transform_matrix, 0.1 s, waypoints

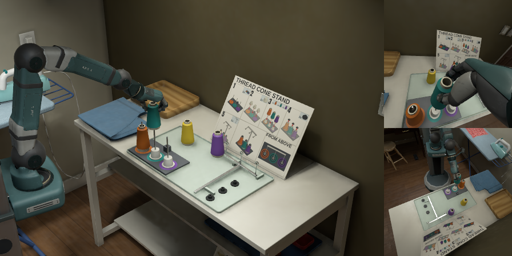R 580 105 246, 17 41 -90, 92 -39 0, 37, tips 15 19 124, 23 71 125, 5 71 125. Base. Camera -206 -1654 1274, 41 76 -50, 87 -49 -1
matrix: 0.346 0.923 0.169 0.580 0.827 -0.386 0.409 0.105 0.442 -0.002 -0.897 0.246; gripper: 0.037; thumb: 0.015 0.019 0.124; index: 0.023 0.071 0.125; middle: 0.005 0.071 0.125
base: 0.000 0.000 0.000

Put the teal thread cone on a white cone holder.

matrix: 0.346 0.923 0.169 0.580 0.826 -0.385 0.412 0.105 0.445 -0.003 -0.895 0.216; gripper: 0.022; thumb: 0.017 0.045 0.117; index: 0.022 0.058 0.122; middle: 0.005 0.058 0.121
